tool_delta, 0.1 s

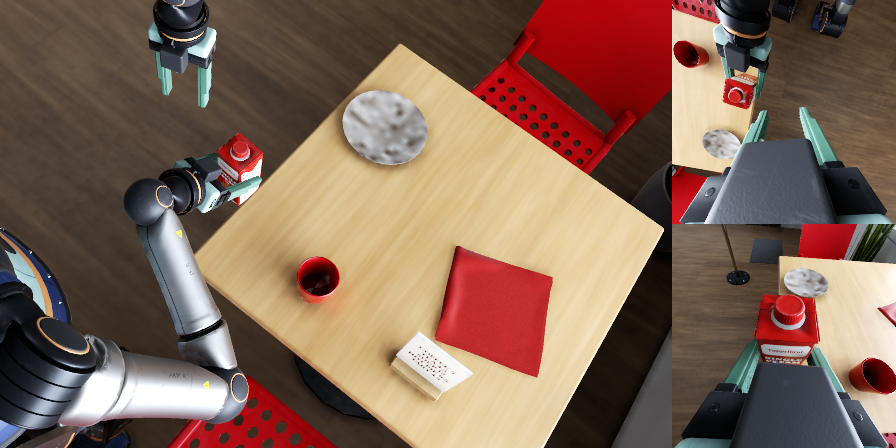R 3 994 563, 54 58 61, 75 0 -66, 56. L -87 847 604, -1 100 -1, -96 -1 28, 46. Camera 1145, 15 89 43, 99 -17 0

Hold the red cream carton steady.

R492452489504499498494 L498499513500500555500
